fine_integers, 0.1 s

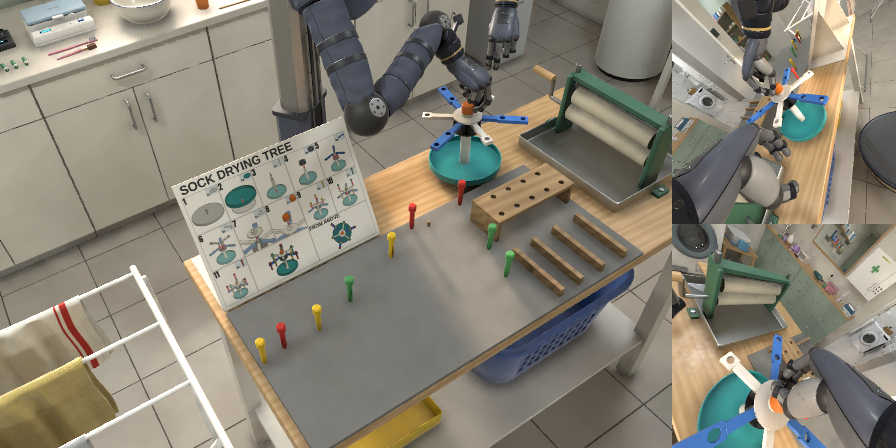R 410 -60 1061, 1 0 -100, 100 -10 1, 0, tips 28 49 118, 23 55 124, 6 59 124, -10 43 56, -22 42 51. L 405 159 1061, 0 0 -100, -20 98 0, 35, tips 15 -22 124, 23 -72 125, 6 -72 125, -10 -40 66, -21 -39 60. Base. Camera 684 -1387 1984, -32 63 -71, 91 41 -5
40988,-6002,106116,23245,21078,126,0,2844,4927,11786,2257,5543,12362,576,5903,12423,-1048,4271,5594,-2207,4204,5076,40547,15931,106085,3102,-31250,35,3511,1476,-2167,12422,2343,-7155,12538,579,-7199,12534,-978,-3997,6578,-2112,-3877,5975,0,0,0

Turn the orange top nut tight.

40573,-6163,105944,23189,21168,13,0,1644,4427,12086,2257,5243,12362,588,5309,12281,-1070,4293,5579,-2137,4123,5142,40464,15846,106136,3105,-31259,21,3513,1448,-2135,12424,2338,-7184,12538,577,-7205,12531,-983,-3996,6564,-2086,-3870,5982,-12,-3,-3
